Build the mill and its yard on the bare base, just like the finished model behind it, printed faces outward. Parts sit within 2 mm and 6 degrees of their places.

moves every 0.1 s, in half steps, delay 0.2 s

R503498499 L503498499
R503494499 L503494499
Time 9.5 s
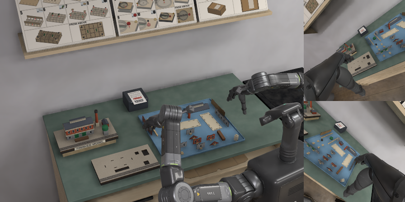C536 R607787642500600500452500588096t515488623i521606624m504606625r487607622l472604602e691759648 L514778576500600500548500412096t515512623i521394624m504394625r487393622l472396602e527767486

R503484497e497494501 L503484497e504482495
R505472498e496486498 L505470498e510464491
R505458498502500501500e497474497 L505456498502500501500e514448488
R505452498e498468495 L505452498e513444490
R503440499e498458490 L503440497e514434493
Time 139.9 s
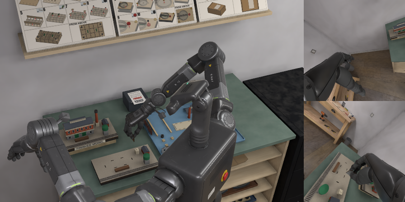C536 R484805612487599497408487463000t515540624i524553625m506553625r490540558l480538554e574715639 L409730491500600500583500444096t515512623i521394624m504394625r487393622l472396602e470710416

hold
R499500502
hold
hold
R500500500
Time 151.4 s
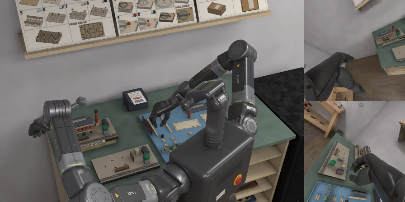C536 R515804632484599506402485485012t515533625i524560626m507560626r490541566l479539559e603708629 L419731516500600500571500429096t515512623i521394624m504394625r487393622l472396602e465710432

R547448628532534507500
R567444636533538505500e572498478
R586444637532540500500e583512478
R610450637529544497500e592522477
R627460627525544491500e591528475
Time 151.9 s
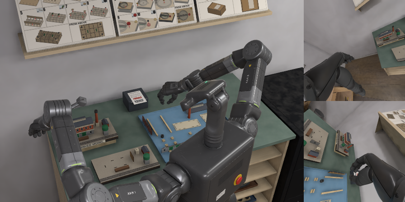C536 R528792664485592536403480510012t515533625i524560626m507560626r490541566l479539559e620708624 L419731516500600500571500429096t515512623i521394624m504394625r487393622l472396602e465710432

R635476604516542487500e585538477
R639496582505538483500e581550477
R631514555494532482500e576560479
R616534529484522480500e564570486
R595548505477512482500e556576491
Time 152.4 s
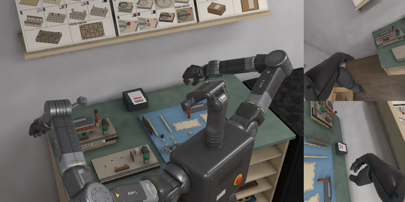C536 R563787689509588546409488540012t515533625i524560626m507560626r490541566l479539559e641718618 L420730516500600500571500429096t515512623i521394624m504394625r487393622l472396602e465711432

R565556484469498485500e543582496
R535556467465486490500e529588503
R506554455462474493500e516586509
R481542447464464498500e503580514
R461530443466456503500e492580520
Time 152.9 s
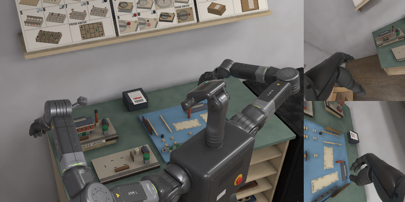C536 R578801684517596523407508537012t515533625i524560626m507560626r490541566l479539559e651739618 L420730516500600500571500429096t515512623i521394624m504394625r487393622l472396602e465710432

R447516441470448509500
R440504441475446513500
R440494442480446516500e470556524
R442486448484448517500e466542525
R447480456488452519500e467530523
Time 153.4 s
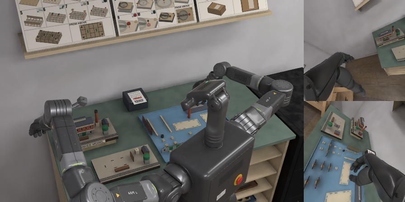C536 R565805668504600504400504492012t515533625i524560626m507560626r490541566l479539559e646757623 L420730517500600500571500429096t515512623i521394624m504394625r487393622l472396602e465710432

R453480461490458518500e467526521
R464480468494466515500e471520518
R476484475495474511500e480514511
R485488485497482507500e486510507
Re491504505
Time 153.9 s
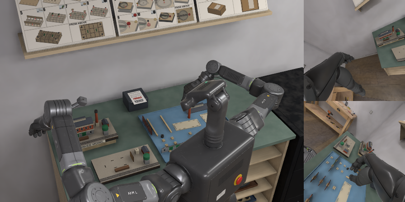C536 R554801659490599495410489459012t515533625i524560626m507560626r490541566l479539559e639763628 L419730517500600500571500429096t515512623i521394624m504394625r487393622l472396602e465710432

R496498498
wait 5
R498498499
hold
hold
R501500498500498500500m500499500
R506510492500484500500t500499500i500501500m500501500
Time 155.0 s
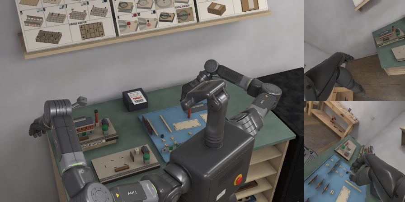C536 R552800658489599494411487455012t515533625i524560626m507560626r490541566l479539559e638763628 L419730516500600500571500429096t515512623i521394624m504394625r487393622l472396602e465710432

R511524485501468498500
R517542475501448498500
R522552468501434498500
R526558463501424498500
R527558461503422497500
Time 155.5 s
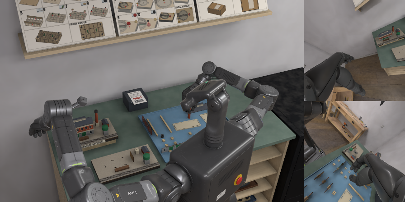C536 R556808653492599492431488429014t515533625i524561626m507561626r490541566l479539559e634768630 L420730516500600500571500429096t515512623i521394624m504394625r487393622l472396602e465710432

R528562460503420497500
R528562460503420497500
R528562460503420499500e469524507
R526562459503420499500e476514505
R526564463503426499500e480504507
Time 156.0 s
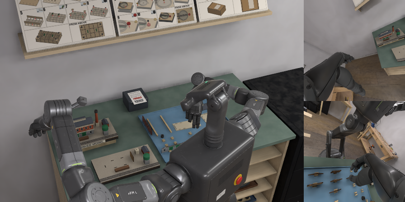C536 R563823643499600491492491401014t515532625i524561626m507561626r490541566l479539559e625776632 L419730517500600500571500429096t515512623i521394624m504394625r487393622l472396602e465710432

R522560468503438499500e484498506
R515548480502460501500e490500504
R506534490500480500500
R503520497500494500500
hold
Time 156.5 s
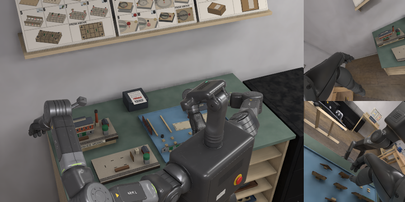C536 R568837637503600493537493407014t515532625i524561626m507561626r490541566l479539559e622777633 L419731516500600500571500429096t515512623i521394624m504394625r487393622l472396602e465710432

hold
hold
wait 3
R500514500
R502528501
R502534501
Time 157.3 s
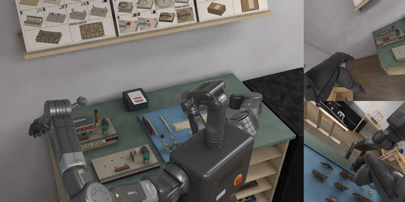C536 R568839637503600494537493407014t515532625i524561626m507561626r490541566l479539559e622778633 L419730516500600500571500429096t515512623i521394624m504394625r487393622l472396602e465710432

R501530503
R500524500
R500516500
R500508500
hold
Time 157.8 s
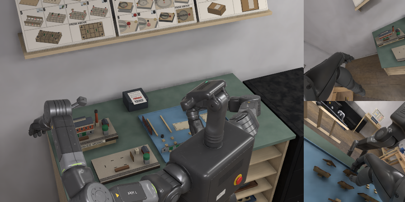C536 R568846637503600493537493407014t515532625i524561626m507561626r490541566l479539559e620780632 L419730516500600500571500429096t515512623i521394624m504394625r487393622l472396602e465710432

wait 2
Rt500507500i500494500m500494500
hold
Ri500494500m500494500
Rt500506499i500493499m500494499
R500496500t500504499i499498499m500498499
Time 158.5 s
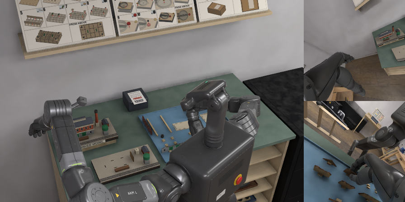C536 R568847637503600494537493407003t515538625i524556626m507556626r490541566l479539559e620781632 L419730516500600500571500429096t515512623i521394624m504394625r487393622l472396602e465710432

R500492500t501509497i499497498m499497498r500500499l500500499
R500484500t502514495i498496498m499496497r500500497l501500497
R500476500t502514495i499494498m499494497
R500470500r500500497
R500468500r499500497l501501497
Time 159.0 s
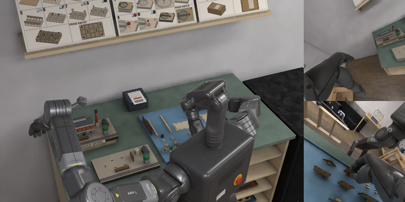C536 R568845637503600494537493407000t515541624i524555625m506555625r491541564l479539558e621780632 L419730516500600500571500429096t515512623i521394624m504394625r487393622l472396602e465710432

R500472500i498494498
Rr500500497
Rr500501497l500500498
hold
hold
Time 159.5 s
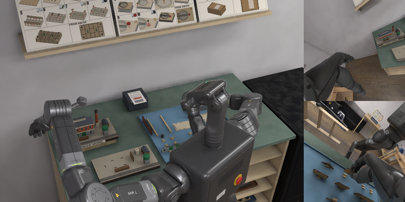C536 R568839637503600494537493407000t515541624i524554625m506554625r490540560l479540554e622778633 L419730516500600500571500429096t515512623i521394624m504394625r487393622l472396602e465710432

Rr500500498l501499501
hold
hold
Rl501499501
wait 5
R489496495500506500500
R473492491500512500500
R450488484500518500500
R432484481500524500500
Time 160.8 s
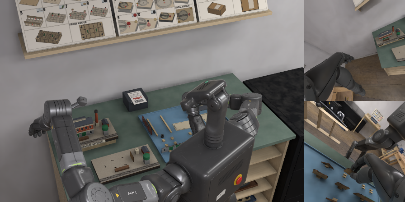C536 R567839636503600493535493407000t515541624i523554625m506554625r490541557l480538554e621779633 L419730516500600500571500429096t515512623i521394624m504394625r487393622l472396602e465710432

R409478473500534500500
R396474470498542499500e449512509
R385474465497546501500e444510509
R379472463499546502500
R377472462499548502500
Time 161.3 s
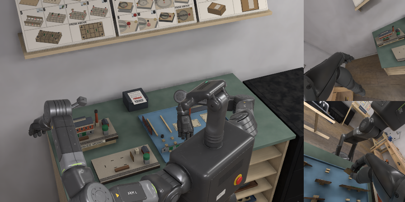C536 R545834630501600492508492401000t515541624i523554625m506554625r490541557l480538554e609782635 L419730516500600500571500429096t515512623i521394624m504394625r487393622l472396602e465710432

R375470461499548502500
R376470464499548502500
R377472462499548502500
R377474462499550502500
R377480462499550502500e431504493
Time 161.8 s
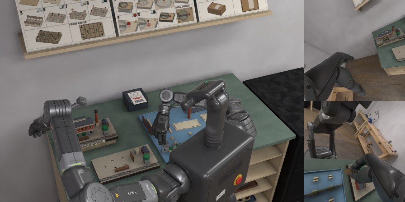C536 R514827620498600492468491406000t515541624i523554625m506554625r490541557l480538554e592786635 L419731516500600500571500429096t515512623i521394624m504394625r487393622l472396602e465710432

R378494465499548502500e431504489
R376510464501548503500
R379526463501548503500
R381532463501548503500
R389534465501544503500
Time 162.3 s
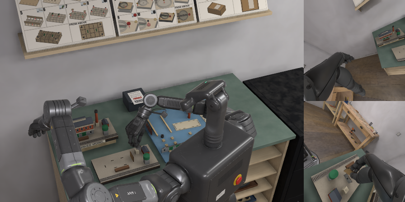C536 R482826611495600492432491428000t515541624i523554625m506554625r490541557l480538554e573788631 L419731516500600500571500429096t515512623i521394624m504394625r487393622l472396602e465710432

R398532469500542504500
R418532474500534504500
R432534481501528503500
R457534489504518502500
R479534493504510502500
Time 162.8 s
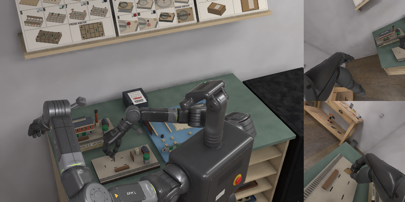C536 R456834602491599493411489456000t515541624i523554625m506554625r490541557l480538554e557792621 L419731516500600500571500429096t515512623i521394624m504394625r487393622l472396602e465710432

R494528500
R500520500
R504510502
R504504500
R502500501499502502500
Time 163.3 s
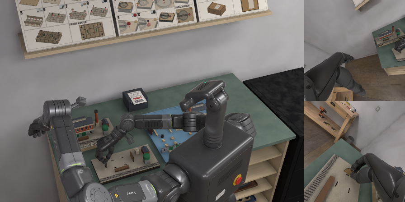C536 R451841601491599495408490461000t515541624i523554625m506554625r490541557l480538554e554794618 L419731517500600500571500429096t515512623i521394624m504394625r487393622l472396602e465710432

hold
R502498501500500500500
hold
hold
hold
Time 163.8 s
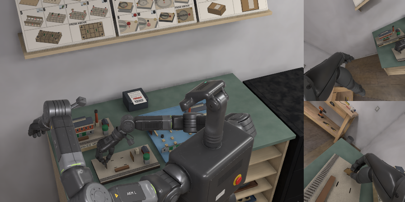C536 R451842601490599495408489462000t515541624i523554625m506554625r490541557l480538554e554794618 L419731516500600500571500429096t515512623i521394624m504394625r487393622l472396602e465710432

hold
hold
hold
R504496500
R506496500
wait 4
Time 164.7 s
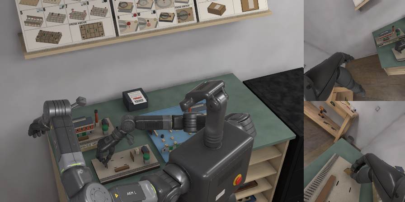C536 R451842601491599495408489462000t515541624i523554625m506554625r490541557l480538554e555794618 L419731516500600500571500429096t515512623i521394624m504394625r487393622l472396602e465710432

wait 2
R502498501
R501500503500502500500
R498502504
R499502502
R500502500
R502502501
R502502501
R502502501
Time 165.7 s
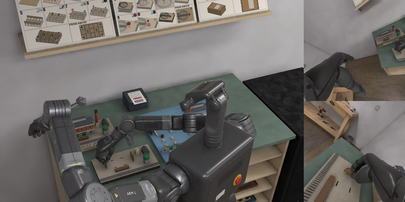C536 R451843602491599495408490462000t515541624i523554625m506554625r490541557l480538554e554794618 L419731516500600500571500429096t515512623i521394624m504394625r487393622l472396602e465710432

hold
R504502500
hold
hold
R502498501
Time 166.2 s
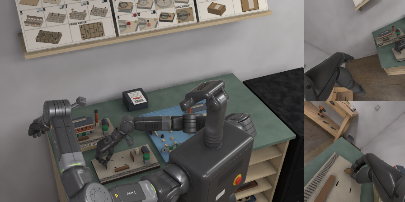C536 R451844602491599495408490462000t515541624i523554625m506554625r490541557l480538554e554795617 L419731516500600500571500429096t515512623i521394624m504394625r487393622l472396602e465710432

hold
hold
hold
Rt501506498i499497499m500497499l499500500
Rt500501500i500499500m500499500l500500501
Rt500499500i500501500m500501500l501500500
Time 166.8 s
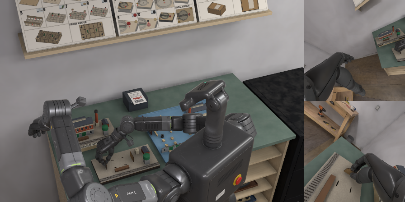C536 R451844602491599495408490462000t515541624i523554626m506555625r490541557l479538554e554795617 L419731516500600500571500429096t515512623i521394624m504394625r487393622l472396602e465710432

Rt500498500i500502500m500502500l501500500
Rt500498500i500503500m500503500
Rt500498500i500503500m500503500
Rt500494500i500505500m500505500r500500503l500500501
Rr500499504l500500503
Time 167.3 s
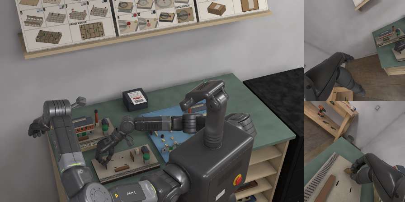C536 R451844602491599495408490462005t514538625i523557626m506558625r490541557l479538554e554795617 L419731516500600500571500429096t515512623i521394624m504394625r487393622l472396602e465710432

hold
Rr500500506
Rl501500501
Rl500501501
R503490499r499500502
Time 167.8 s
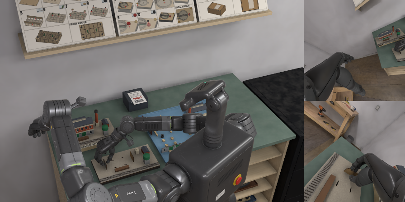C536 R451844602491599495408490462014t514533624i523561626m506562625r491540564l479538557e554795617 L419731516500600500571500429096t515512623i521394624m504394625r487393622l472396602e465710432

R503476499l500501501e498486510
R509458504500502500500l500500501
R520442508500508500500l500500501
R541444515500518500500
R567460526500532500500
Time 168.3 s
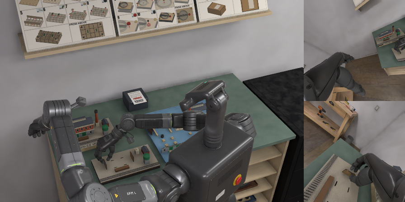C536 R452837602491599496407490465014t515532625i523561626m506562625r490540566l478538559e556792621 L419731516500600500571500429096t515512623i521394624m504394625r487393622l472396602e465710432

R594478535498544499500l501501501
R615486541498552499500
R626490546499558497500
R628492547501560498500
R627494549501562498500
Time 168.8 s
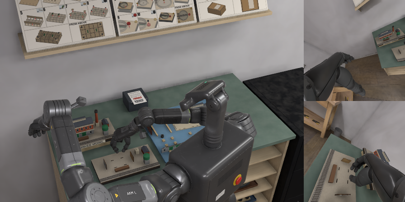C536 R476830612490599499401490502014t515532625i523561626m506562625r490540566l479539560e581793630 L419731517500600500571500429096t515512623i521394624m504394625r487393622l472396602e465710432

R627500549499562497500
R628504551499562497500
R628508551500562496500e600484494
R630508552500562496500
R628508551499562497500
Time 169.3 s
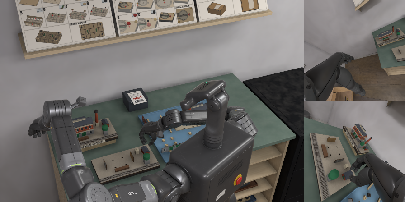C536 R508830624492600504416491553014t515532625i523561626m506562625r490540566l479539560e609793629 L419731516500600500571500429096t515512623i521394624m504394625r487393622l472396602e465710432

R623510549499560497500
R615510546499556497500
R600514540499548497500
R581520534499540497500
R554526522499526497500
